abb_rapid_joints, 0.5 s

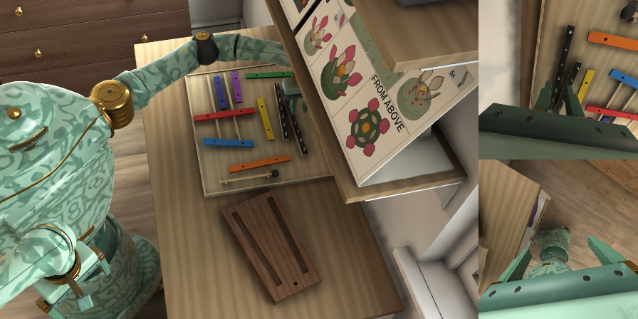R joints 134 38 -87 112 -103 125 -146, 417 -140 290, 0 0 -100, 0 -100 0, 110. L joints 96 86 -77 67 126 -116 -22, 419 672 110, 0 0 -100, -66 -75 0, 26. Torso joints 218. Base. Camera 867 -207 1206, -35 46 -82, 79 61 0
T_ROB_R: MoveAbsJ [134.3,37.6,-87.1,111.6,-102.9,125.1,-146.4], vmax, fine, tool0;
T_ROB_R: g_MoveTo 110.0;
T_ROB_L: MoveAbsJ [95.9,85.7,-76.7,66.9,126.1,-116.2,-21.9], vmax, fine, tool0;
T_ROB_L: g_MoveTo 25.6;
Set_torso [218.5];
Set_base [0.0,0.0,0.0];

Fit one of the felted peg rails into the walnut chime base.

T_ROB_L: MoveAbsJ [93.8,86.8,-77.6,67.7,125.2,-112.2,-23.7], vmax, fine, tool0;
Set_base [0.0,0.1,0.0];
